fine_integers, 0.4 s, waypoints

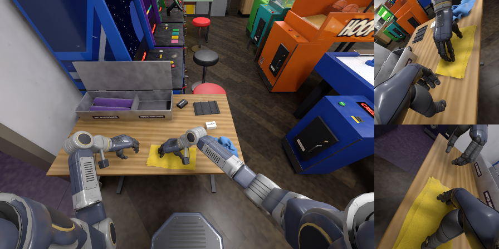R 434 81 14, 0 1 -100, 15 99 1, 96, tips 14 -12 123, 21 105 125, 4 108 125, -13 107 121, -27 101 104. L 418 271 82, 0 0 -100, -65 76 0, 37, tips 15 -21 124, 21 -73 126, 4 -73 125, -13 -73 121, -28 -75 109. Base. Head 0 52. Camera 108 1 710, 61 0 -79, 0 -100 0
43442,8103,1435,-2325,-31310,-191,9600,1404,-1215,12293,2080,10459,12460,430,10765,12519,-1259,10701,12144,-2747,10104,10401,41786,27109,8210,-10964,29419,-9,3674,1514,-2091,12410,2095,-7259,12564,386,-7271,12545,-1282,-7278,12134,-2752,-7493,10919,0,0,0,13,9079

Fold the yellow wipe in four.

43518,7884,1266,-4927,-31031,-97,9600,1454,-1195,12303,2155,10582,12454,340,10488,12624,-1251,10695,12121,-2762,10402,10220,41799,27112,8199,-10965,29420,-12,3654,1487,-2069,12393,2098,-7254,12566,444,-7301,12567,-1285,-7283,12130,-2759,-7508,10920,2,-1,0,17,9078
